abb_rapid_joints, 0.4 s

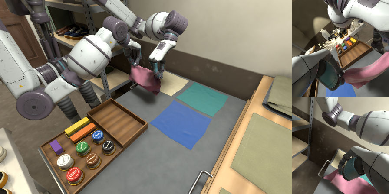R joints 31 10 -56 122 38 -88 -4, 342 210 225, -8 1 -100, 21 98 -1, 0, tips 23 66 148, 30 81 153, 6 65 152. L joints 35 41 -30 109 81 -86 -63, 540 159 228, 9 -3 -100, 20 98 -1, 0, tips 21 -41 152, 30 -59 154, 7 -55 152. Torso joints 563. Base. Camera 804 -412 606, -39 66 -64, 87 50 -2
T_ROB_R: MoveAbsJ [30.5,9.9,-55.8,122.2,37.7,-87.9,-4.1], vmax, fine, tool0;
T_ROB_R: g_MoveTo 0.0;
T_ROB_R: Set_thumb [23.1,66.0,147.8];
T_ROB_R: Set_index [30.0,81.0,152.9];
T_ROB_R: Set_middle [5.9,64.6,151.5];
T_ROB_L: MoveAbsJ [34.8,40.6,-30.4,108.6,81.0,-85.8,-62.7], vmax, fine, tool0;
T_ROB_L: g_MoveTo 0.0;
T_ROB_L: Set_thumb [21.1,-41.2,152.4];
T_ROB_L: Set_index [30.2,-58.7,153.6];
T_ROB_L: Set_middle [6.6,-54.7,151.6];
Set_torso [562.8];
Set_base [0.0,0.0,0.0];

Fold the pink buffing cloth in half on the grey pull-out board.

T_ROB_R: MoveAbsJ [31.4,10.3,-56.4,122.0,38.6,-87.5,-3.1], vmax, fine, tool0;
T_ROB_R: Set_thumb [23.4,71.4,145.2];
T_ROB_R: Set_index [29.8,74.8,151.1];
T_ROB_R: Set_middle [6.0,63.4,150.9];
T_ROB_L: MoveAbsJ [34.8,40.6,-30.4,108.6,81.1,-85.9,-62.7], vmax, fine, tool0;
T_ROB_L: Set_thumb [23.3,-56.5,147.8];
T_ROB_L: Set_index [29.4,-48.7,149.7];
T_ROB_L: Set_middle [6.8,-54.7,151.0];
Set_base [-0.1,0.0,0.0];
